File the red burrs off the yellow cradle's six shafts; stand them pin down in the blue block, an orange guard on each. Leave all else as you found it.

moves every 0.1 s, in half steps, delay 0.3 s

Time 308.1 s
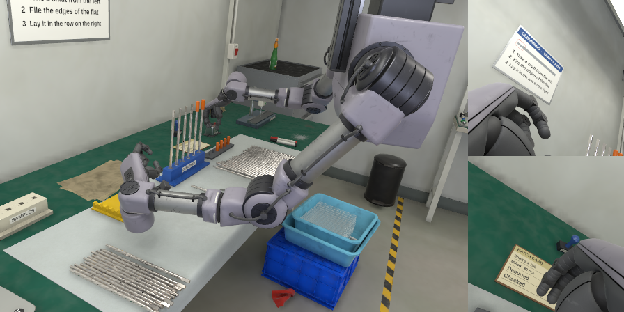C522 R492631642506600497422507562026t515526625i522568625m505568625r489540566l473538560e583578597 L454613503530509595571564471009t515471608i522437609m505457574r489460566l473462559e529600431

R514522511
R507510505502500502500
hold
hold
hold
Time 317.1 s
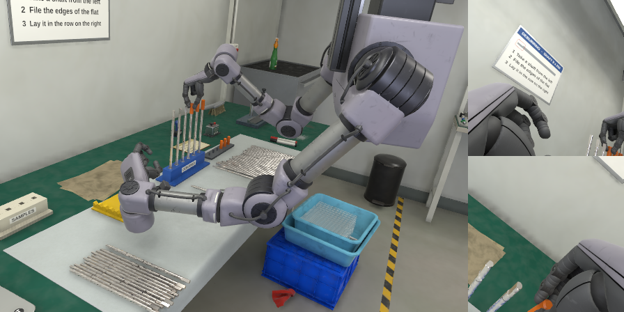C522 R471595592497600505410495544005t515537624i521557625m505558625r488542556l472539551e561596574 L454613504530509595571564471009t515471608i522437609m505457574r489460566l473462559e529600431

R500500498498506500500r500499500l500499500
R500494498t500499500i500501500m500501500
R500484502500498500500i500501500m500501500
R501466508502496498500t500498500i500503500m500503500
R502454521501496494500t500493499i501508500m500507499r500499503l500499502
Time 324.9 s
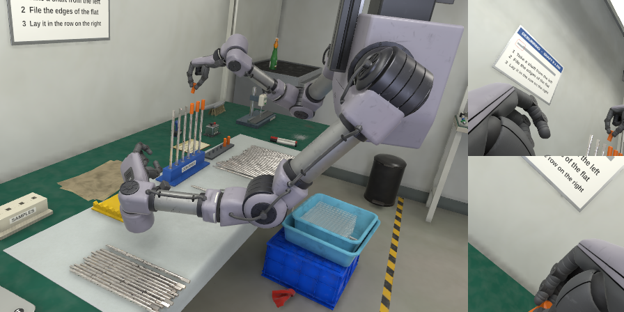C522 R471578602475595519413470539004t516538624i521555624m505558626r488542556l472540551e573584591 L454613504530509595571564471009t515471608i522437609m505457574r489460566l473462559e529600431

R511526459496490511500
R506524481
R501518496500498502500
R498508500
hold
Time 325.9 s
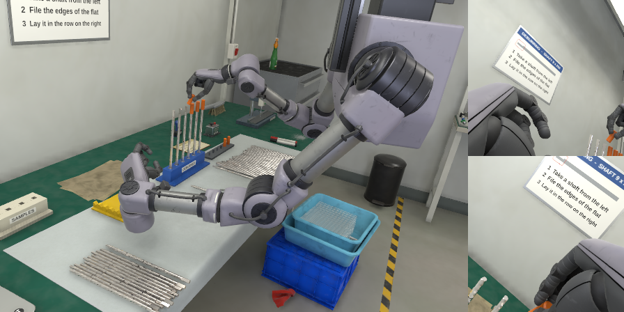C522 R472584581456589513414455525004t516537624i521555624m505558626r488543556l472541550e584596580 L454613504530509595571564471009t515471608i522437609m505457574r489460566l473462559e529600431

R486506499501500494500
R489502506498500487500
R486500508494500477500t499516494i500497499m500487493
R483502503492500468500
R483502503490500464500
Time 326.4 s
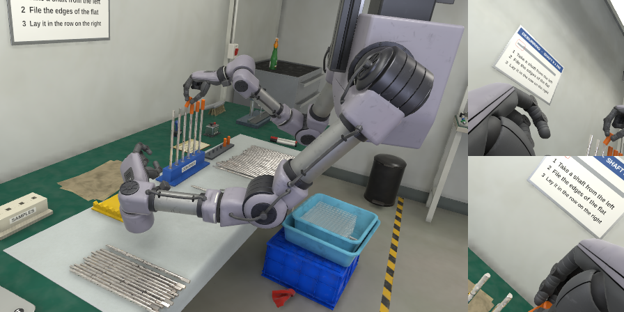C522 R470587582461591515412459525004t516537624i521555624m505558626r488543556l472541550e578600573 L454613503530509595571564471009t515471608i522437609m505457574r489460566l473462559e529600431

R487504504490500466500
R489506504491500470500
R493508503494500477500
R496506499497500485500
hold
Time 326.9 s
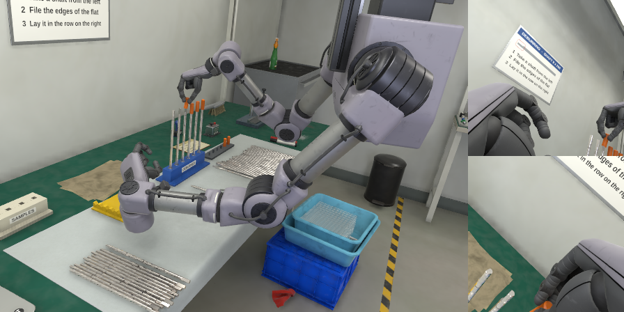C522 R467588583490599507404489527004t515537624i521555624m505558625r488543556l472541550e556597569 L454613504530509595571564471009t515471608i522437609m505457574r489460566l473462559e529600431

hold
R500500500
hold
hold
R500508502498500498500
R500516502
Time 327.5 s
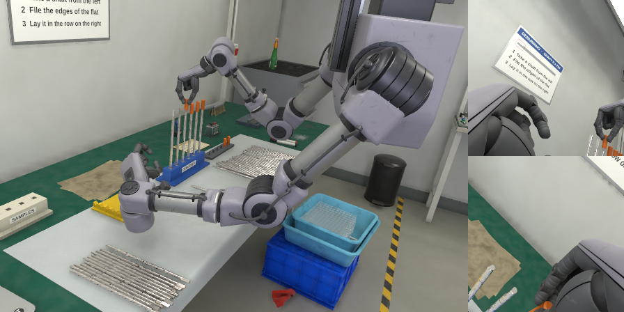C522 R467589583497600505404496527004t515537624i521555624m505558625r488543556l472541550e552596567 L454613504530509595571564471009t515471608i522437609m505457574r489460566l473462559e529600431

R500524502498500498500
R500526500
R500522500
R500514500
R498506500
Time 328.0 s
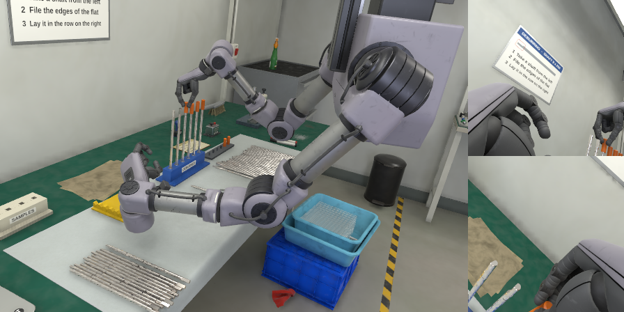C522 R467593583498600504404497527004t515537624i521555624m505558625r488543556l472541550e553597567 L454613504530509595571564471009t515471608i522437609m505457574r489460566l473462559e529600431

hold
hold
hold
R502502500500502500500t500508498i500499500m500493497
R502502500500504500500t500501500i500499500m500499500
R500502500500506500500t500499500i500501500m500501500
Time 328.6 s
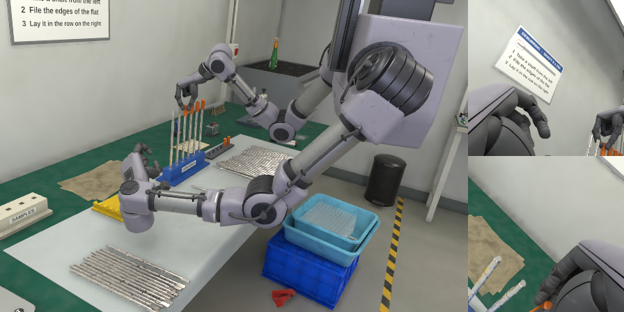C522 R467595583498600504404497527004t515537624i521555624m505558625r488543556l472541550e554598566 L454613504530509595571564471009t515471608i522437609m505457574r489460566l473462559e529600431

R500500500500506500500
R500494500t500500499i500502500m500501500
R500482502500498500500t500499500i500502500m500501500
R500464510500496500500t500495500i501506500m500505500
R502454525500496498500t500490500i501511500m500509499r500498505l500499504
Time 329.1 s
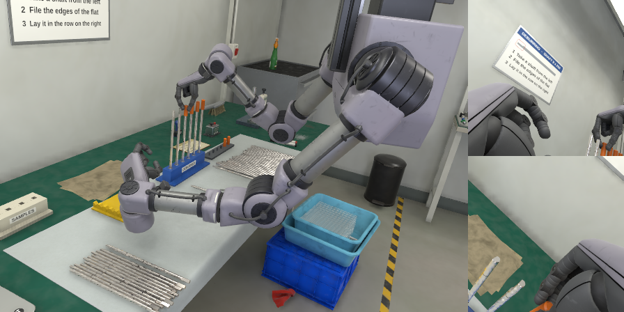C522 R467595583499600504405497531008t515535625i521556625m505560626r488543556l472541550e553598565 L454613503530509595571564471009t515471608i522437609m505457574r489460566l473462559e529600431

R502464557499500494500t500492500m500507500r500499505
R506480589497506491500i500505501m500503500r500499505l500499504
R513494608497512491500t500499500i500501501r500499505l500499504
R520504611496514491500r500499505l500499504
R526520602496516491500r500499504l500499504
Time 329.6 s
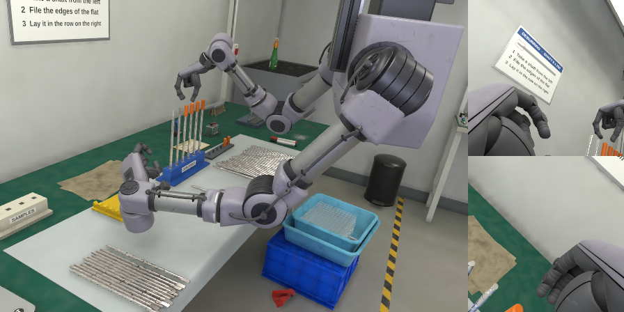C522 R467587591501600504405500530026t515527624i522567625m505568626r488541560l472540554e551592573 L454613503530509595571564471009t515471608i522437609m505457574r489460566l473462559e529600431

R531534599495520493500l500499503
R532548591495520493500
R537558590497522493500
R538566582499520496500
R541572575499520496500
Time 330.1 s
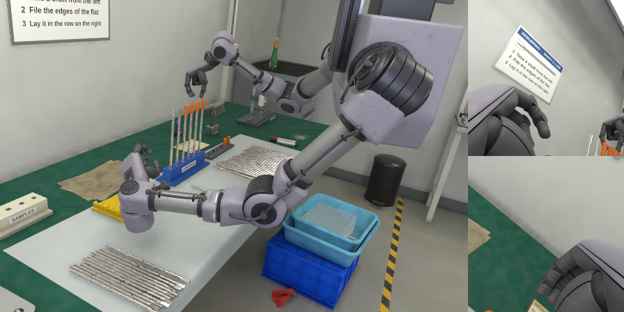C522 R474591618509600499410509543026t515526624i522567626m505567626r489540566l473538559e562579593 L454613504530509595571564471009t515471608i522437609m505457574r489460566l473462559e529600431

R544578569501518496500
R545578565502518498500
R546578559502516498500
R550578560502516500500
R550580558504516503500
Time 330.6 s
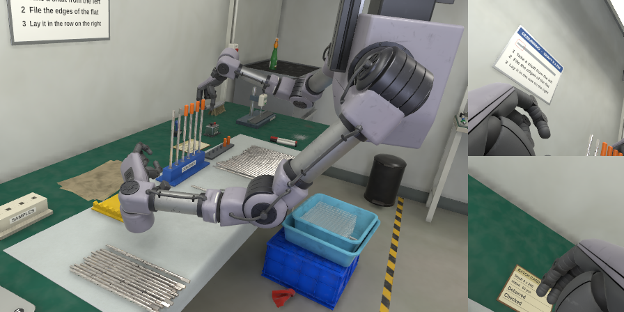C522 R484610638513599495420514558026t515526624i522567626m505567626r489540566l473538560e572574598 L454613504530509595571564471009t515471608i522437609m505457574r489460566l473462559e529600431

R552578558505514505500
R551574554506512509500
R550566552508512512500
R544554547508510512500
R536542539506508511500
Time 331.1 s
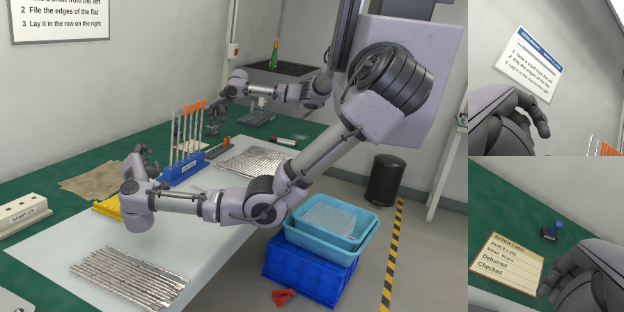C522 R497630653511599495428511569026t515526624i522567626m505567626r489540566l473538560e581575599 L454613503530509595571564471009t515471608i522437609m505457574r489460566l473462559e529600431

R524528527504506511500
R514516515
R507508507502502502500
hold
hold
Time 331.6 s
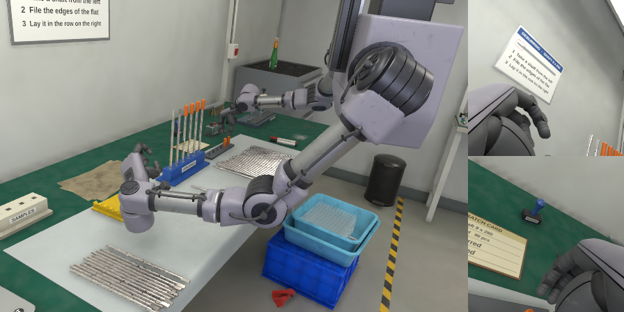C522 R507642664501600500433501574026t515526624i522567626m505567626r489540566l473538560e588575599 L454613504530509595571564471009t515471608i522437609m505457574r489460566l473462559e529600431

hold
hold
hold
R498500500
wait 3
R496510497
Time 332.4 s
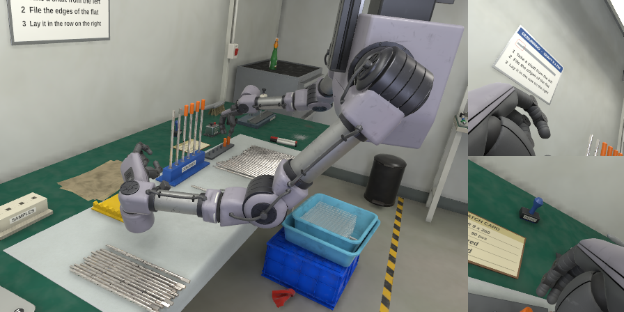C522 R506642664500600500433500574026t515526624i522567626m505567626r489540566l473538560e588576598 L454613504530509595571564471009t515471608i522437609m505457574r489460566l473462559e529600431

R491522494
R491532492
R495534495
R498528500
R500518500
hold
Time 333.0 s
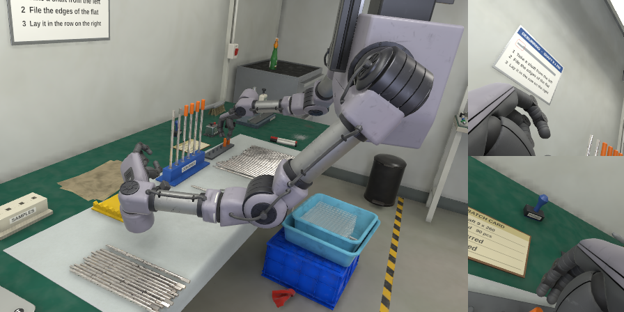C522 R505647663500600500433500574026t515526624i522567626m505567626r489540566l473538560e585579596 L454613503530509595571564471009t515471608i522437609m505457574r489460566l473462559e529600431

hold
hold
R500500500t500504500i500496500m500496500
Rt500505500i499494500m500494500
Rt500505500
Rt500505500i499494500m500494500
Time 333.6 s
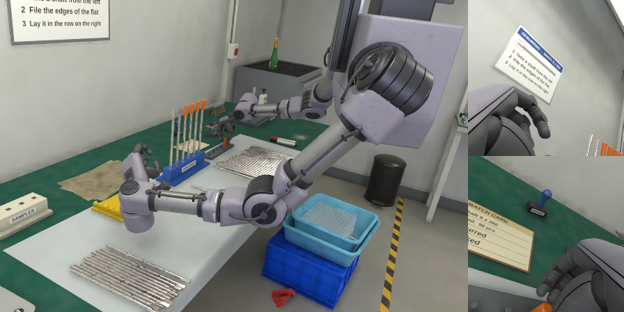C522 R505650663500600500433500574026t515526624i522567626m505567626r489540566l473538560e583582594 L454613504530509595571564471009t515471608i522437609m505457574r489460566l473462559e529600431

Rt500505500i499494500m500494500
Rt500505500i499494500m500494500
Rt500505500i499494500m500494500
Rt500501499i500495499m500498499
Rt501508497i500496498m500496497l500500499
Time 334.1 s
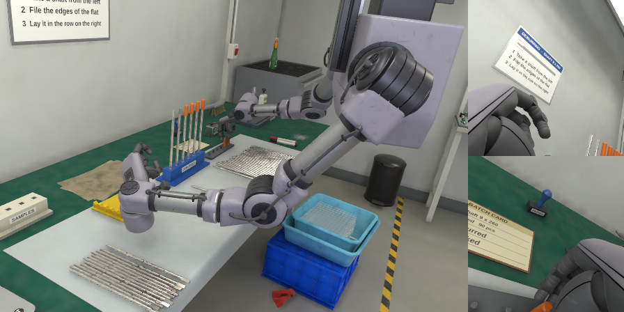C522 R505650663500600500433500574009t515533625i521558626m505558626r489540566l473538560e583582594 L454613504530509595571564471009t515471608i522437609m505457574r489460566l473462559e529600431

Rt501515495i500495497m500493496r500500497l500500497
Rt502518494i500495497m500493496
Rt501513496i500496498m500493497r500500497
R500492500i500496499r500500497l500500498
R500476500t500511497l500500498
